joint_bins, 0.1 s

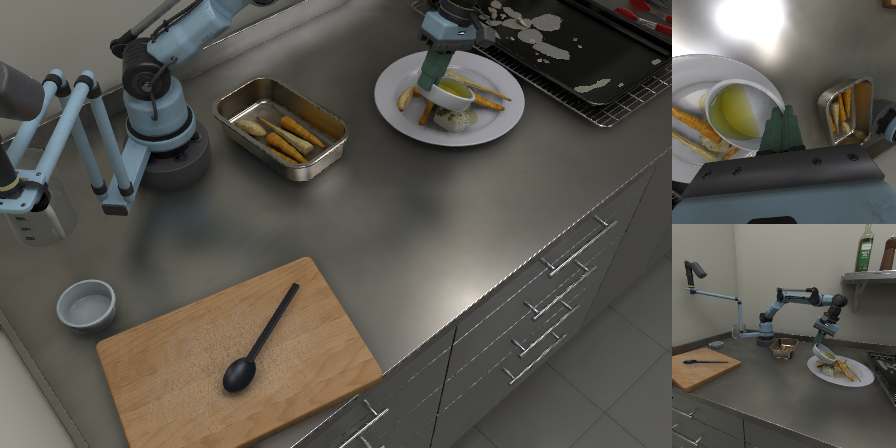R joints -15 55 94 -9 109 -117, 476 92 139, -28 -23 -93, -71 -60 36, 4. Camera 404 -938 942, -6 65 -76, 100 8 -1

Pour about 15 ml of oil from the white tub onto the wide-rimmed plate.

128 128 127 128 128 128 0
